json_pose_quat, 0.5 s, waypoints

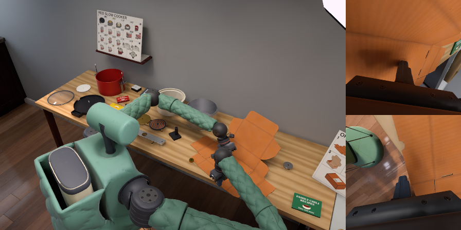R 545 -192 36, 0 0 -100, 100 -1 0, 0. L 725 -109 16, 2 -58 -81, 3 -81 58, 0. Base. Camera -214 -872 1289, 45 65 -62, 81 -58 -2
{"right": {"position": [0.545, -0.192, 0.036], "rotation": [0.001, 0.711, 0.704, 0.000], "gripper": 0.000}, "left": {"position": [0.725, -0.109, 0.016], "rotation": [0.304, 0.952, 0.016, 0.004], "gripper": 0.000}, "base": [0.000, 0.000, 0.000]}

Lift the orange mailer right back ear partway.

{"right": {"position": [0.554, -0.223, 0.036], "rotation": [-0.001, 0.700, 0.714, 0.001]}, "left": {"position": [0.740, -0.150, 0.007], "rotation": [0.300, 0.954, 0.017, 0.003]}, "base": [0.000, 0.000, 0.001]}
